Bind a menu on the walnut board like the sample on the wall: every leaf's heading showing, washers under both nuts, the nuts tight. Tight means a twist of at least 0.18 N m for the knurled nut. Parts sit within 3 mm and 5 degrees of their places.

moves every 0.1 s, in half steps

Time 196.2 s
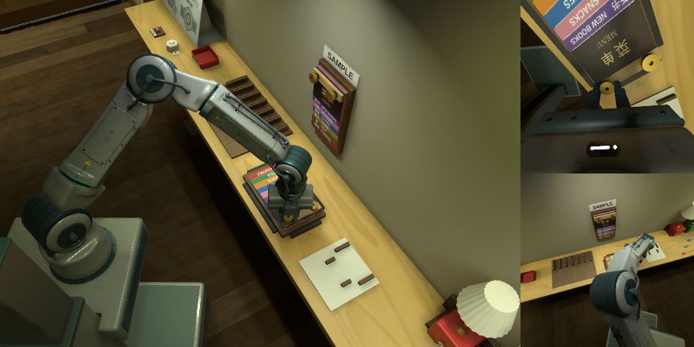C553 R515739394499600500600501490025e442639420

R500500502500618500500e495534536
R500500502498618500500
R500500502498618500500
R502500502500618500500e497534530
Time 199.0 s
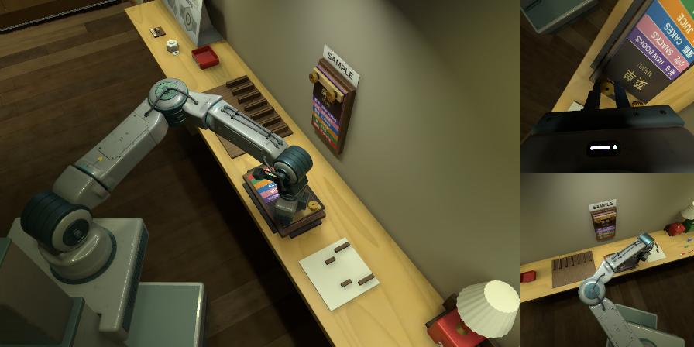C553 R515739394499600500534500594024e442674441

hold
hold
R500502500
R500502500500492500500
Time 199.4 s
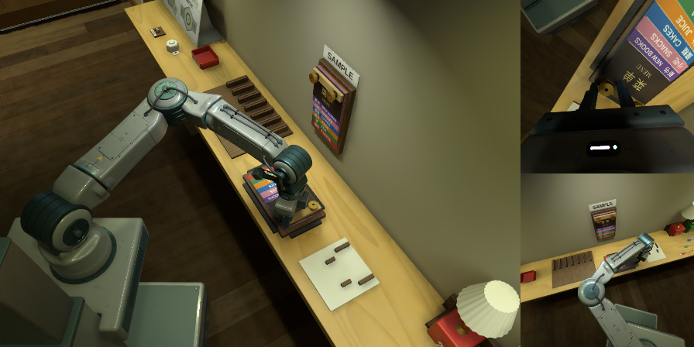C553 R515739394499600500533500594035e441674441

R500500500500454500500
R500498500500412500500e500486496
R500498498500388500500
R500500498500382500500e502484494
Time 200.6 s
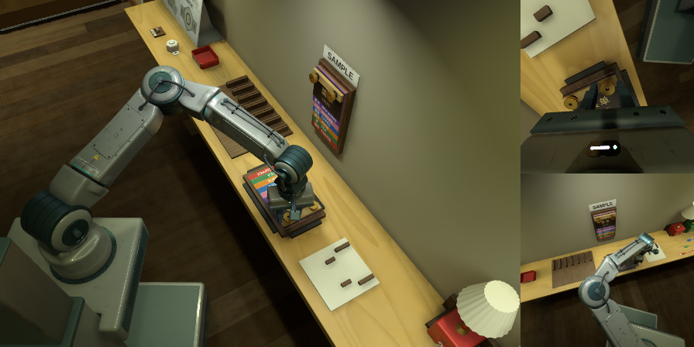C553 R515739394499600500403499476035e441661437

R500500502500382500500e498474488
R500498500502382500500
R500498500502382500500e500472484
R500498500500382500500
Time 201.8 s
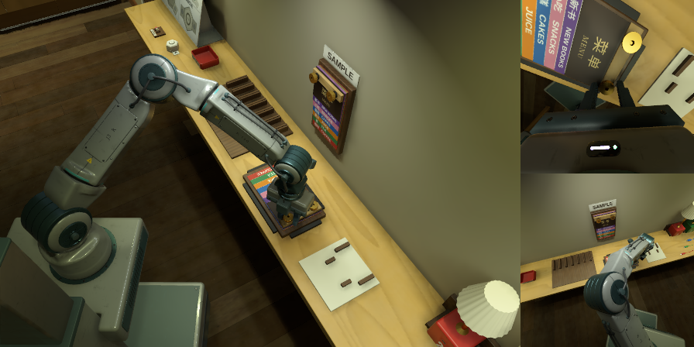C553 R515739394499600500591501458035e442642423

R500498500502382500500
R498500500500382500500
R500500500500382498500e503470466
R500500498500388500500
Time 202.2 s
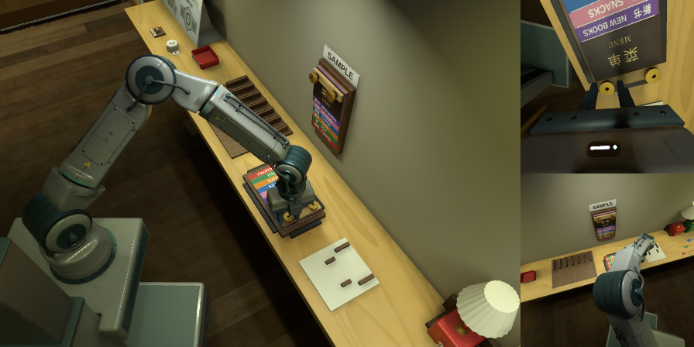C553 R515739394499600500593501538035e442636416

R500500500500426500500
hold
hold
R498500500500500500465
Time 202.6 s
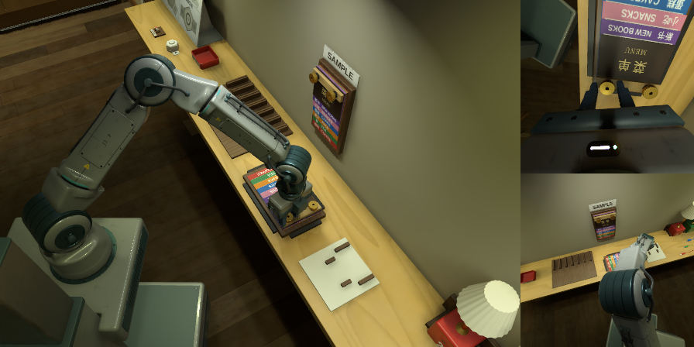C553 R515739394499600500576501566035e443634413

hold
hold
hold
R500500500500508500500
R500500500500546500500
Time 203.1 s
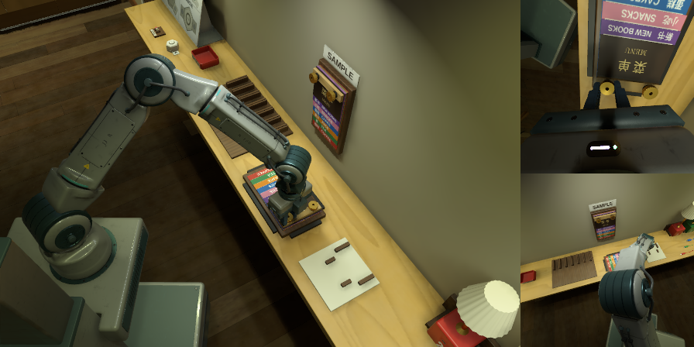C553 R515739394499600500576501565025e443634414

R500500500500588500500e495522532
R500500500500614500500
R500500500498618500500e495534542
R500500500498618500500
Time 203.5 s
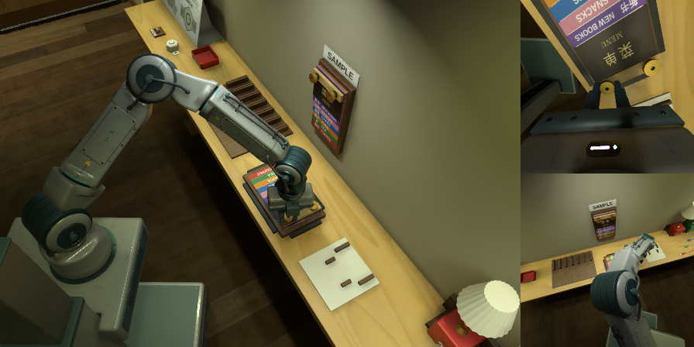C553 R515739394499600500600501501025e442639420

R500500500498618500500e495534538
R500500502500618500500
R500500502500618500500e497536532
R502500502498618500500
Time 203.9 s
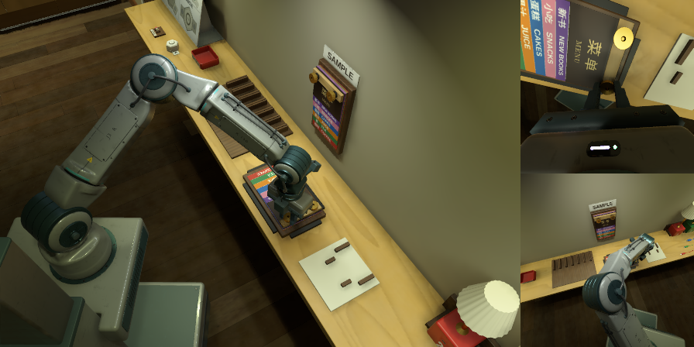C553 R515739394499600500569501427025e441645427

R502500500498618500500e499538530
R500500500500618500500
R500500500500620500500e499536524
R500500500500620500500
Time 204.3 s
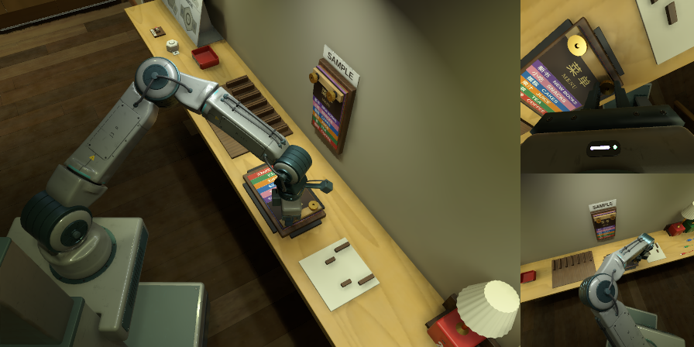C553 R515739394499600500493500400025e441652432

R500500500498618500500e500538522
R500500500498618500500
R500500500498618500500e500534518
R500500500500618500500
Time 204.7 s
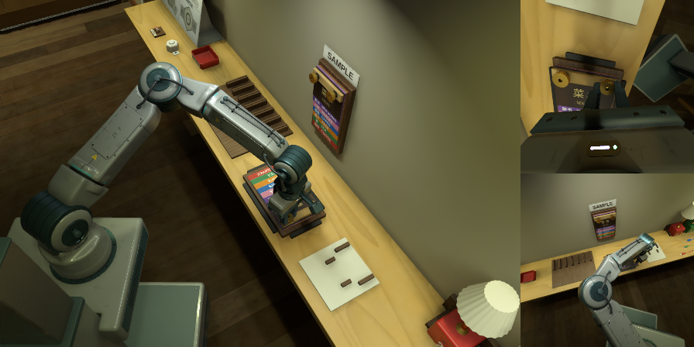C553 R515739394499600500422499437025e441659436

R500500500498618500500e502534514
R500500500498620500500
R500500500498620500500e502532512
R500500502500618500500
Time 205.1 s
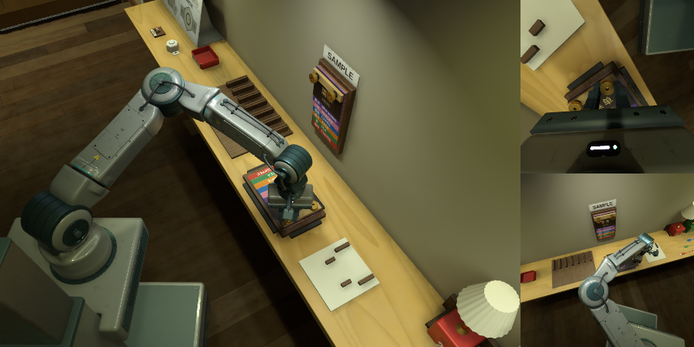C553 R515739394499600499401499514024e441665438

R500500500500618500500e502530510
R500500500500620500500
R498500500500620500500e502528508
R498500502500620500500
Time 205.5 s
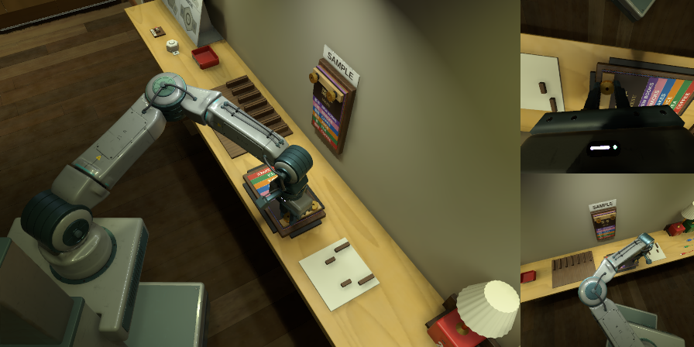C553 R515739394499600500442499582024e441670440

R498500502500620500500e500526508
R498500502498620500500
R498500502498612502500e500522506
R498500502500574502500
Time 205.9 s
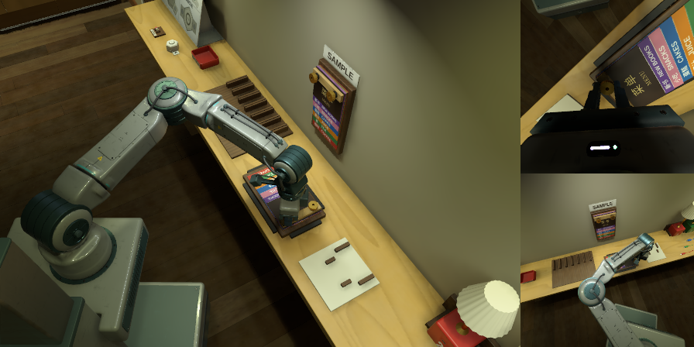C553 R515739394499600500519501598024e441674441

R500500502500532500500
hold
hold
R500500504500502500520
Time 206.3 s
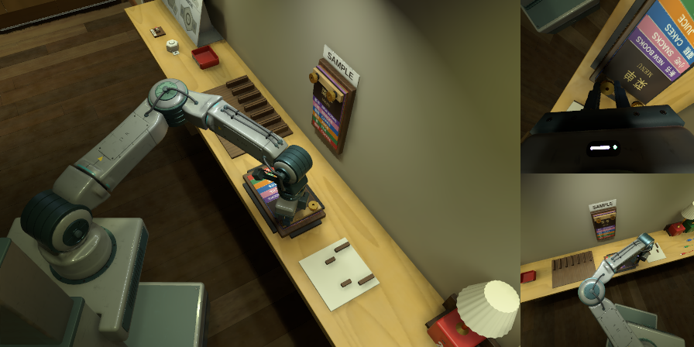C553 R515739394499600499532501595024e442675441

hold
hold
hold
R498498498
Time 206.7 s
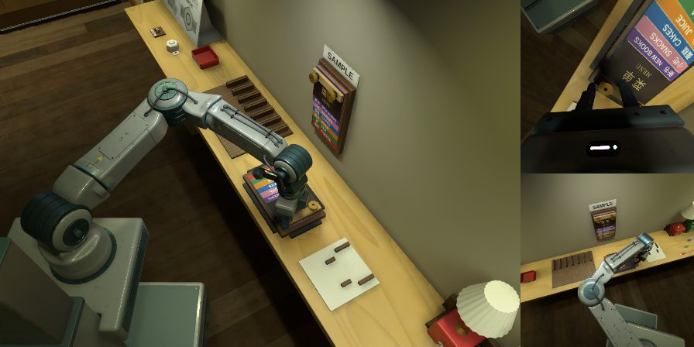C553 R515739394499600499533501594044e441675441

R498488498
R498474500
R496456500500496496500
R492444498500490492500e482470506
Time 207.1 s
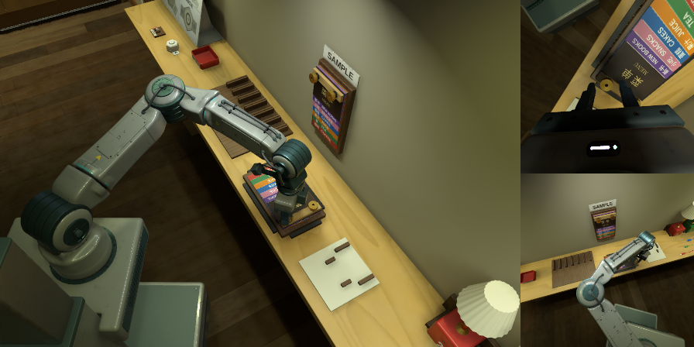C553 R514733394501600500531500595044e440672441

R486436496500484484500e468466513
R482438496500478478500e454462519
R478438498501474474500e448458519
R476438495501474472500e446458517
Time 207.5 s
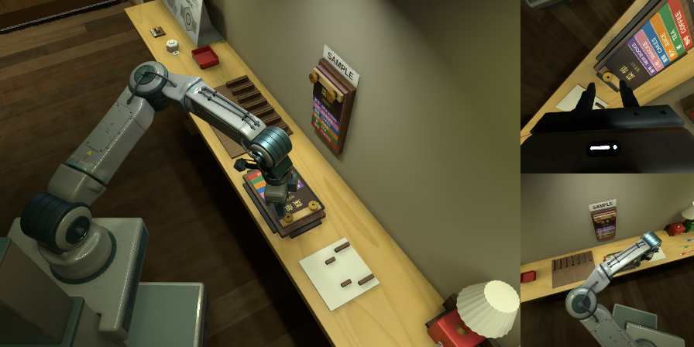C553 R511720393516599501516496599044e432664444

R476438493501474474500e448458513
R478440496501474474500e450460509
R480446496501476476500e456464507
R484456498500480480500
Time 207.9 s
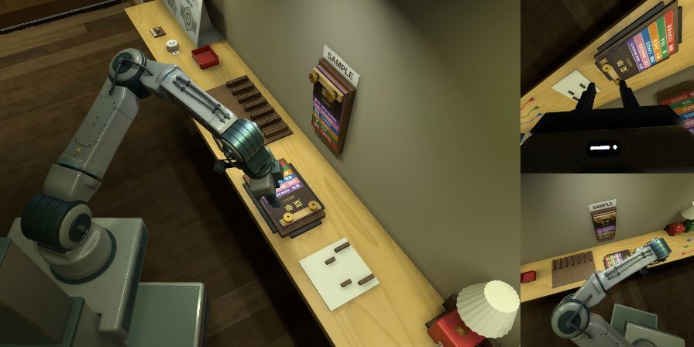C553 R506709392532594506498494600044e422656446

R488468498498486486500
R494480498498492492500
hold
hold
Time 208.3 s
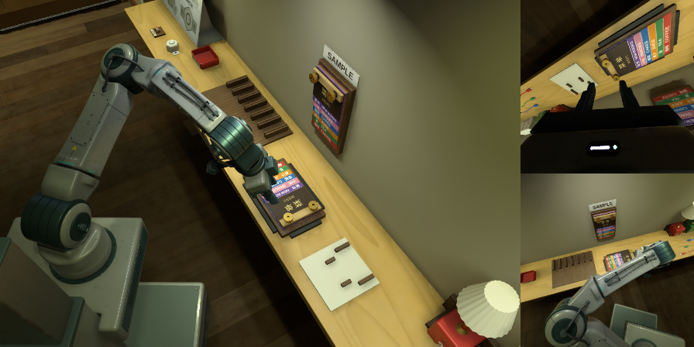C553 R505705392537593508493495600044e419653446

R500500500
hold
hold
hold
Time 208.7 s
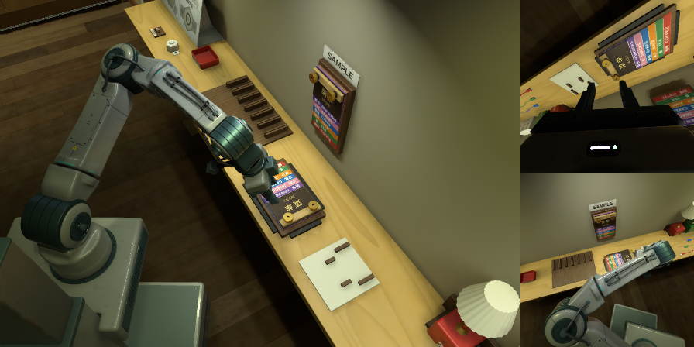C553 R505705392537593507493495600044e419653446

hold
hold
hold
hold
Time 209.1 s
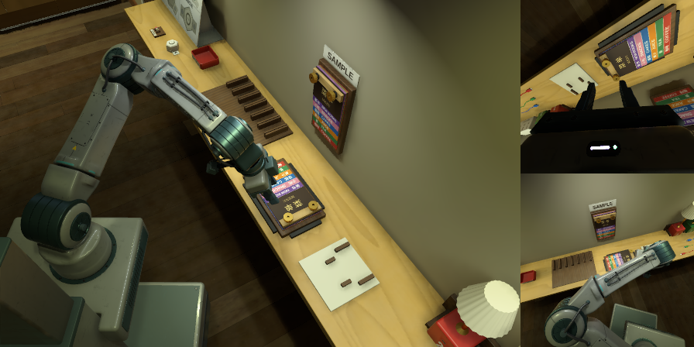C553 R505705392537593507493495600044e419653446

done
